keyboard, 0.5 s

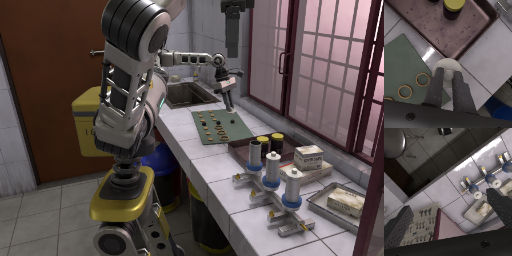R 81 110 689, 0 100 0, 6 0 100, 110. L 152 471 1313, 23 96 -18, -64 0 -77, 15. Base. Camera 1506, -1 40 92, 100 4 0

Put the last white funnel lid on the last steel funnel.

L> d19 r11 s116 e4 x5
